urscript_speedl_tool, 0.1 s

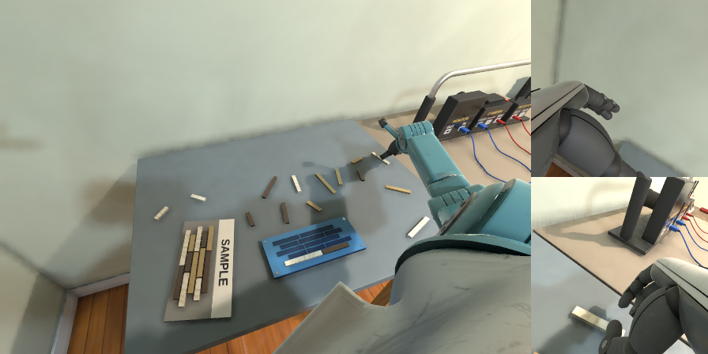R 427 540 659, -24 91 33, 85 3 53, 10, tips 17 29 107, 17 65 108, 7 44 74. L -341 -24 169, 49 51 71, 86 -11 -51, 96, tips 15 12 123, 21 -106 124, 4 -106 125. Base. Head -41 44. Camera 1430, 0 70 71, 100 0 0

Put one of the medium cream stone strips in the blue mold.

speedl(in_tool([0.000, 0.000, 0.000, 0.00, 0.00, 0.00]), a=5) # right
rq_move(227) # right
set_thumb([0.000, 0.000, 0.000]) # right
set_index([0.000, 0.000, 0.000]) # right
set_middle([0.000, 0.000, 0.000]) # right
speedl(in_tool([0.000, 0.000, 0.000, 0.00, 0.00, 0.00]), a=5) # left
rq_move(0) # left
set_thumb([0.000, 0.000, 0.000]) # left
set_index([0.000, 0.000, 0.000]) # left
set_middle([0.000, 0.000, 0.000]) # left
set_base([0.000, 0.000, 0.00])
set_head([0.00, 0.00])
